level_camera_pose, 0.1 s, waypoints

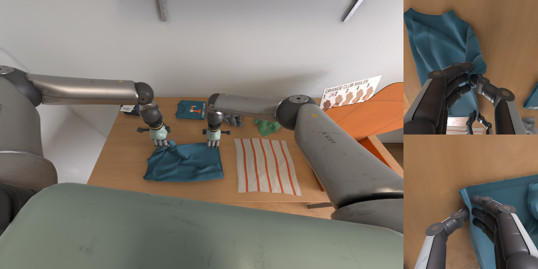R 62 711 388, 0 100 -8, 1 -8 -100, 1, tips 0 -11 145, 23 10 147, 0 8 147, -23 9 147. L -196 621 350, 0 100 0, 3 0 100, 0, tips 0 7 143, 23 -5 145, 0 -11 146, -23 -5 145. Base. Head 7 57. Camera 1564, 0 84 54, 100 0 0
R516678347500600492501492400001t500500500i500500500m500500500r500500500 L451655337500600500503500600000t500500500i500500500m500500500r500500500 B500500500 E500500

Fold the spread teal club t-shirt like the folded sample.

R516677347500600491501491400000t500506500i500494500m500493500r500494500 L451655338500600500503500600000t500495498m500505498r500500501
